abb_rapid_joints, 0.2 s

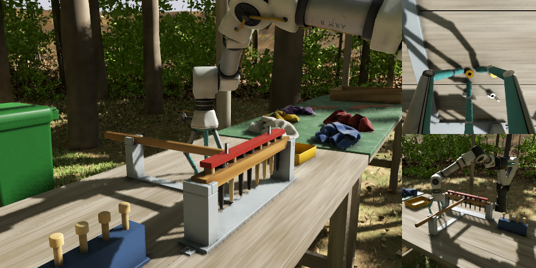R joints 119 41 115 78 58 57 -113, 307 -801 11, 0 0 -100, -99 -14 0, 36, tips 0 -22 199, 23 13 199, -22 13 199. Torso joints 316. Base. Camera 636 206 369, -29 -93 -21, -95 30 -1
MoveAbsJ [118.8,40.7,114.5,77.9,57.8,56.6,-112.6], vmax, fine, tool0;
g_MoveTo 36.1;
Set_thumb [0.0,-21.8,199.2];
Set_index [22.9,13.3,199.0];
Set_middle [-21.5,12.8,199.1];
Set_torso [315.7];
Set_base [0.0,0.0,0.0];

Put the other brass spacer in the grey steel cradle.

MoveAbsJ [121.1,39.0,111.8,79.6,57.5,58.0,-111.5], vmax, fine, tool0;
g_MoveTo 55.8;
Set_thumb [0.0,-32.2,199.2];
Set_index [31.0,18.4,199.1];
Set_middle [-30.2,16.9,199.1];
Set_base [0.0,-0.1,0.0];
